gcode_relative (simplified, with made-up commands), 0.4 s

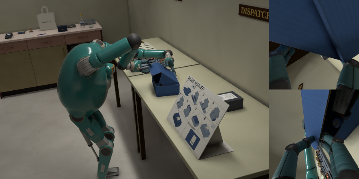R 457 52 167, 88 39 -28, -26 -11 -96, 0, tips 0 -6 143, 12 9 145, -12 11 148. L 609 78 112, -6 -96 -27, 54 20 -82, 111, tips 0 66 145, 12 -62 147, -12 -63 147. Base. Camera 363 -1896 879, -2 91 -41, 100 -2 -9

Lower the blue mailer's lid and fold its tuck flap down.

T1 G91 G1 X0.0 Y-1.8 Z-19.7 A-0.7 B1.7 C-0.3 S11.2
T1 M100 (thumb) 0.0 -9.9 1.6
T1 M100 (index) 0.0 9.0 1.3
T1 M100 (middle) 0.0 10.7 0.7
T2 G91 G1 X-1.7 Y0.5 Z-1.9 A0.1 B-1.7 C-0.7 S94.8
T2 M100 (thumb) 0.0 0.0 0.4
